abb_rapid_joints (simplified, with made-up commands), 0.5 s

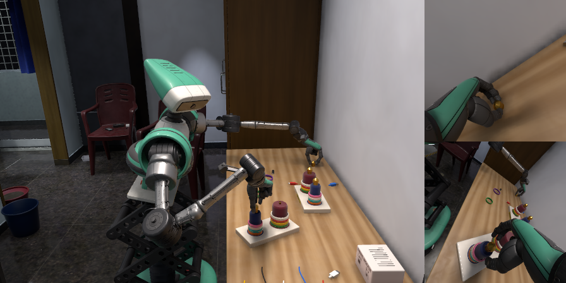R joints 14 62 21 121 102 -94 -41, 400 -298 133, 0 1 -100, 32 95 1, 47, tips 15 16 125, 24 77 126, 6 78 125, -10 40 66, -22 39 59. L joints 89 36 -73 49 65 -53 19, 754 328 24, 0 0 -100, -100 -7 0, 15, tips 16 -32 124, 24 -61 125, 7 -62 125, -10 -40 60, -21 -40 54. Torso joints 163. Base. Camera 313 -1359 742, -5 94 -33, 100 4 -4
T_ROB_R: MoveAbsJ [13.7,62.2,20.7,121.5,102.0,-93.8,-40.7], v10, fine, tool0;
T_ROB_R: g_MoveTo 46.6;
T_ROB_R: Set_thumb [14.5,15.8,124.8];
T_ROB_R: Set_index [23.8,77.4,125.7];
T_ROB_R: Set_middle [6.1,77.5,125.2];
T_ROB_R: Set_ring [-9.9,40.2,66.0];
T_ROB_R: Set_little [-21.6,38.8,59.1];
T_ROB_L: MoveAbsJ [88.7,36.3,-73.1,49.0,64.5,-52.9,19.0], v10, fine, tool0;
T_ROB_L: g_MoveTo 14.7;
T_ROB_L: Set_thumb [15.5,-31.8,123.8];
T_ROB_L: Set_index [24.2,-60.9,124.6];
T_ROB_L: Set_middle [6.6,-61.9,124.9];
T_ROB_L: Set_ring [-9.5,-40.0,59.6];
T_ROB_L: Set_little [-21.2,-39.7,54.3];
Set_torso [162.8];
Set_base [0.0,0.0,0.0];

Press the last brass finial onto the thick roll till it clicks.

T_ROB_R: MoveAbsJ [19.4,67.9,22.0,117.8,103.7,-92.8,-25.1], v150, fine, tool0;
T_ROB_R: Set_thumb [14.6,15.8,124.8];
T_ROB_R: Set_index [23.7,77.4,125.7];
T_ROB_R: Set_middle [6.1,77.6,125.2];
T_ROB_R: Set_ring [-9.9,40.3,66.2];
T_ROB_R: Set_little [-21.3,38.8,59.1];
T_ROB_L: g_MoveTo 0.0;
T_ROB_L: Set_thumb [17.1,-50.7,117.3];
T_ROB_L: Set_index [22.5,-52.3,121.7];
T_ROB_L: Set_middle [6.0,-51.8,120.8];
T_ROB_L: Set_ring [-9.5,-40.5,57.4];
T_ROB_L: Set_little [-21.3,-41.1,51.7];
Set_base [-0.1,-0.1,0.0];
